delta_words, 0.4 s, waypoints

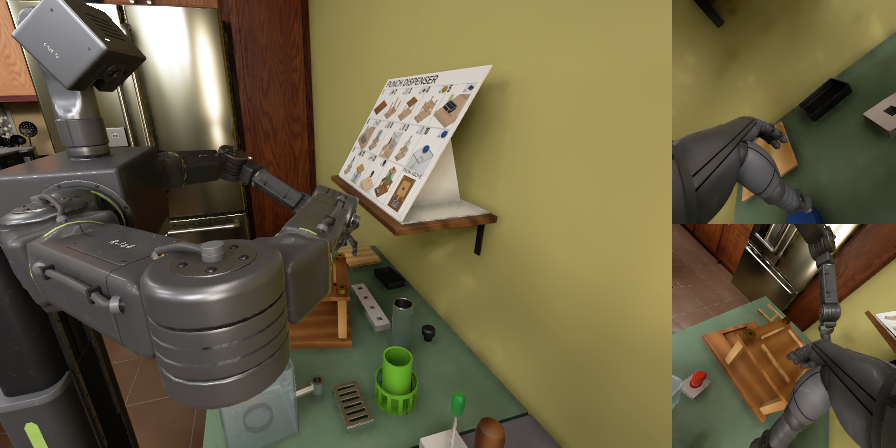R -50 339 572, 0 100 0, -29 0 96, 81, tips 13 -18 99, 18 96 101, 3 98 101, -11 98 98, -24 95 80. L 12 489 984, 8 100 -4, -94 7 -35, 70, tips 13 2 105, 20 -80 105, 5 -80 105, -8 -33 56, -18 -33 50. Base. Camera 549, -1 36 93, 100 2 0

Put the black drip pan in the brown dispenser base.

R near 1t500499500i500502498m500500501r500500501l500500500 L right 145 down 18 near 67 tipnear 8 tipright 3 open 1t500499500i500500500m500500500r500500500l500500500 B500500500
